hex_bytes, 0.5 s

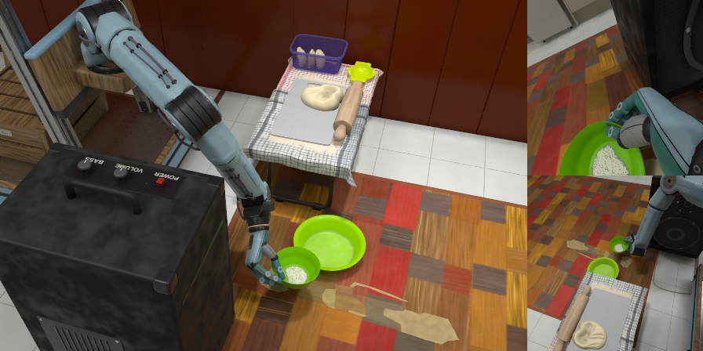R 30 1243 901, 66 59 -47, -68 19 -71, 0, tips 15 40 124, 22 52 126, 4 53 124, -12 48 121, -28 50 110. Camera 1382, -1 69 72, 100 1 0

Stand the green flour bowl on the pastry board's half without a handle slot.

84676676484D7E67C5FFF800800800800800800800800800800800800800800800
